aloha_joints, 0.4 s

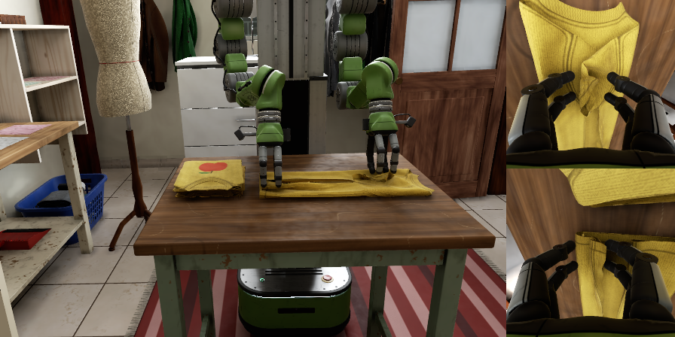R joints -17 -24 58 71 142 104 -16, 511 -91 815, 34 0 -94, -94 0 -34, 42, tips 18 -29 146, 18 29 147, -18 29 147, -18 -29 146. L joints 2 -20 27 109 141 118 -41, 454 208 823, 34 0 -94, 94 0 34, 47, tips 18 31 146, 18 -31 147, -18 -31 147, -18 31 146. Torso joints 687. Base. Camera 1450 -104 1182, -94 -3 -33, -2 100 -3
[0.032, -0.357, 0.474, 1.906, 2.456, 2.057, -0.721, 0.37, 0.018, 0.031, 0.146, 0.018, -0.031, 0.147, -0.018, -0.031, 0.147, -0.018, 0.031, 0.146, -0.297, -0.415, 1.009, 1.245, 2.473, 1.817, -0.283, 0.33, 0.018, -0.029, 0.146, 0.018, 0.029, 0.147, -0.018, 0.029, 0.147, -0.018, -0.029, 0.146, 0.687, 0.000, 0.000, 0.000]

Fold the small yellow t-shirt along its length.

[0.035, -0.341, 0.498, 1.877, 2.424, 2.126, -0.761, 0.37, 0.018, 0.031, 0.146, 0.018, -0.032, 0.147, -0.018, -0.031, 0.147, -0.018, 0.032, 0.147, -0.295, -0.392, 1.025, 1.210, 2.452, 1.871, -0.314, 0.33, 0.018, -0.029, 0.146, 0.018, 0.029, 0.147, -0.018, 0.029, 0.147, -0.018, -0.029, 0.146, 0.687, 0.000, 0.000, 0.000]
